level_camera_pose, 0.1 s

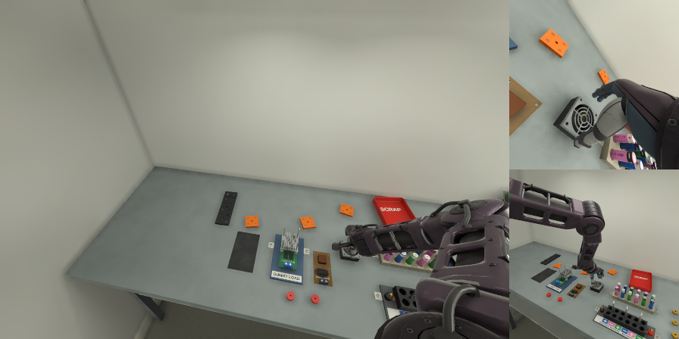R 339 704 399, 19 98 -3, 18 0 98, 75, tips 12 -5 104, 20 83 105, 5 83 105, -9 34 55, -18 33 50. Base. Camera 757, 0 66 75, 100 0 0
R585676350519598497518500598075t500500500i500500500m500500500r500500500l500500500 B500500500

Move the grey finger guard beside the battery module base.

hold
